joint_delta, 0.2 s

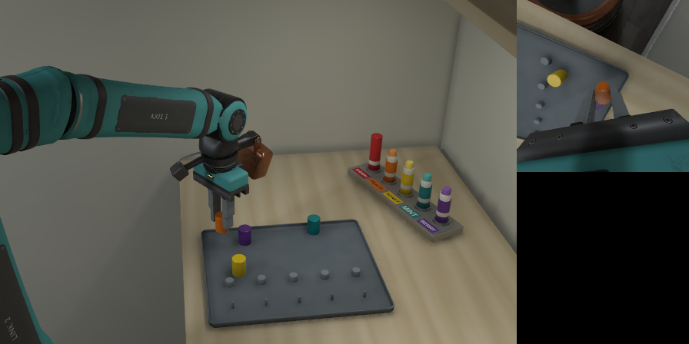R joints -60 -12 125 0 66 10, 283 389 71, 0 0 -100, -77 64 0, 26. Camera 486 -692 823, -10 86 -51, 99 12 0

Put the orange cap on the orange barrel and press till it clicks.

R521538442499520480474
